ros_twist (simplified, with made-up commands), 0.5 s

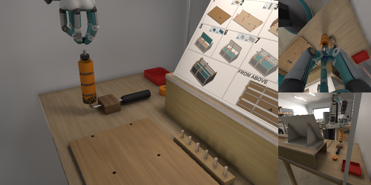R 553 -118 270, 0 0 -100, 67 -74 0, 12, tips 0 -10 144, 9 -5 143, 8 13 145, -12 11 146, -6 -9 142. Base. Camera -90 -503 455, 85 26 -45, 29 -96 0

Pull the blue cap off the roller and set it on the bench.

twist: {linear: {x: 0.000, y: -0.001, z: -0.005}, angular: {x: 0.00, y: 0.00, z: 0.00}}
gripper: {position: 0.000}
thumb: {thumb_x: -0.002, thumb_y: -0.010, thumb_z: 0.007}
index: {index_x: 0.011, index_y: -0.025, index_z: 0.022}
middle: {middle_x: 0.026, middle_y: 0.010, middle_z: 0.028}
ring: {ring_x: -0.003, ring_y: 0.019, ring_z: 0.019}
little: {little_x: -0.015, little_y: 0.020, little_z: 0.008}
cmd_vel: {linear: {x: 0.000, y: 0.000}, angular: {z: 0.000}}
